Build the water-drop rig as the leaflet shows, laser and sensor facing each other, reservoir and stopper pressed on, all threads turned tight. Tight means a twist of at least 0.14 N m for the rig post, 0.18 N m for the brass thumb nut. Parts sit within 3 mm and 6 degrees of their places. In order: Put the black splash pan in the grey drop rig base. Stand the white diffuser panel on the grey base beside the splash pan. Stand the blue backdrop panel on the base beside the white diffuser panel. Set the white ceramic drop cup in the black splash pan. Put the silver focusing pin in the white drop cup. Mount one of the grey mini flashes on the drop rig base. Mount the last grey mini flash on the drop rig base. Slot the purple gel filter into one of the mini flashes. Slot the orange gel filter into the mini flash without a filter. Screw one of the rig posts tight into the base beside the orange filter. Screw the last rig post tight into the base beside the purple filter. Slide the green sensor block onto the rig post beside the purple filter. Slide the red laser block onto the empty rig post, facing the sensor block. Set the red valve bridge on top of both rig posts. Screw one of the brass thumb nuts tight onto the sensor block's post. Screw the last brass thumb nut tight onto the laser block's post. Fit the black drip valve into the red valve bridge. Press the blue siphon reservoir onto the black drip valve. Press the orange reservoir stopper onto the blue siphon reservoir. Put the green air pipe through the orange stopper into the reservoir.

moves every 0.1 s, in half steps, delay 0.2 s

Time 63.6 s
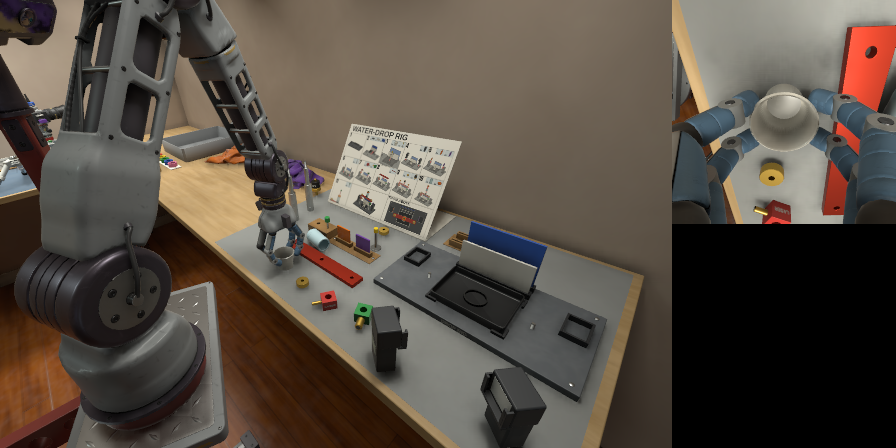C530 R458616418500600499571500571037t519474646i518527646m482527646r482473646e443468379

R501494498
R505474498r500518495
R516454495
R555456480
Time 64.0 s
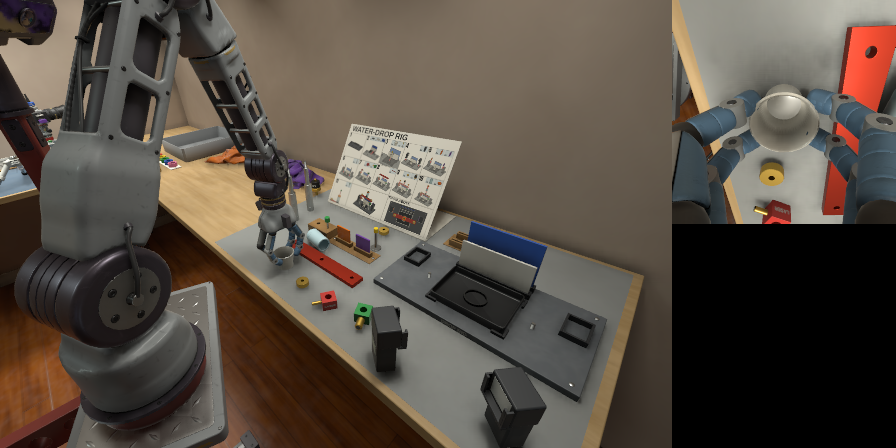C530 R459615418500600499571500571036t519474646i518526646m482526646r482473646e443467377

R594472464
R618484456500500500500
R620488457
R621492455
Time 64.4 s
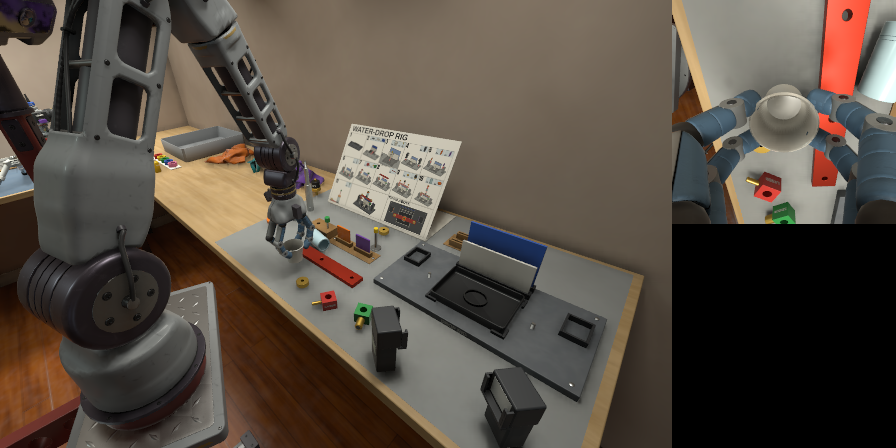C530 R472608413500600500571501571036t519474646i518526646m482526646r482473646e449464369

R621492455
R621490455
R620490457499500497500
R621492455
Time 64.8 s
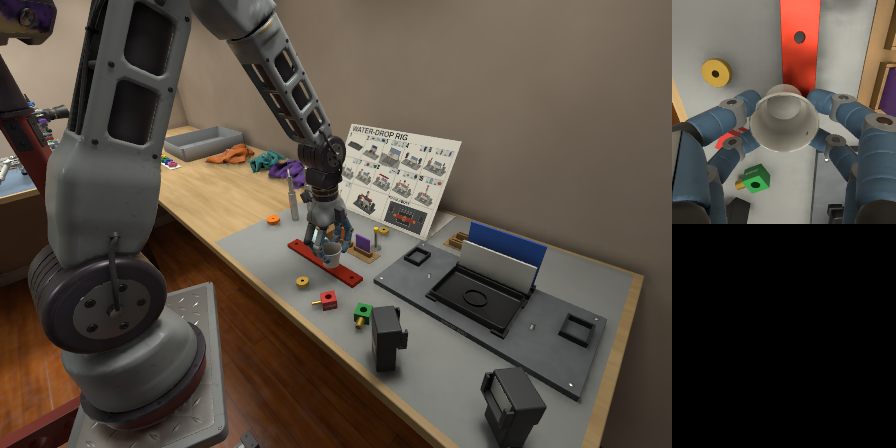C530 R498606404499600500571500571036t519474646i518526646m482526646r482473646e461466363

R621492455
R620492457
R620490457
R620490457
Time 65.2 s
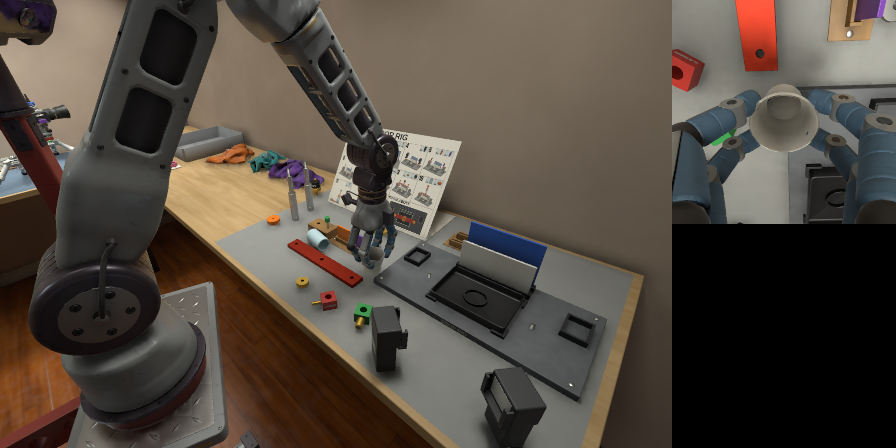C530 R523604394500600500571500571036t519474646i518526646m482526646r482473646e473470359

R618490456
R618492456
R618494456
R615502459499498497500
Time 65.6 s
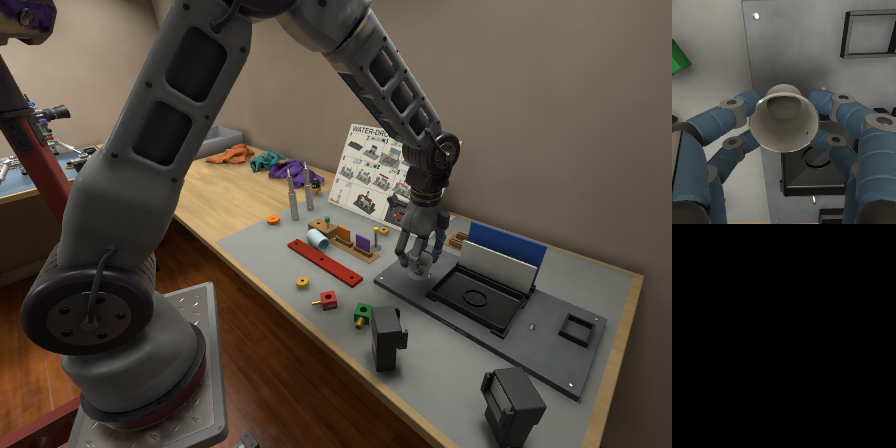C530 R548602385500600500571500571036t519474646i518526646m482526646r482473646e485477354

R604512462
R564530476501500498500
R522540491
R502530501
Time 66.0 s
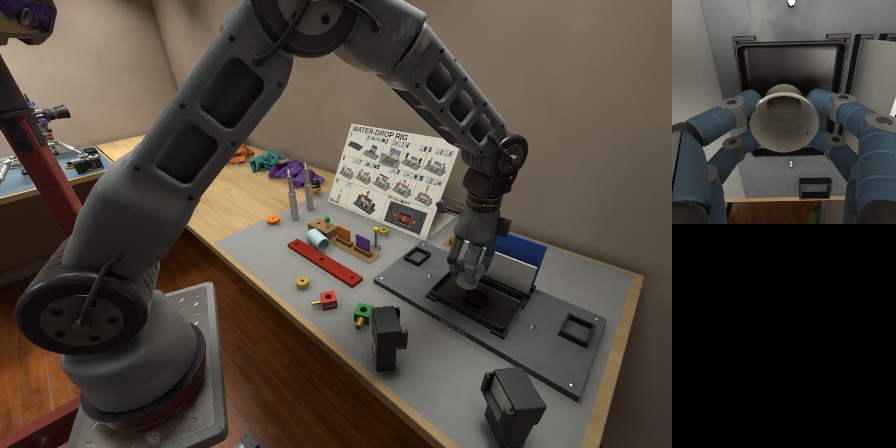C530 R571603377500600500570500571036t519474646i518526646m482526646r482473646e497488351

hold
R499502502
hold
hold
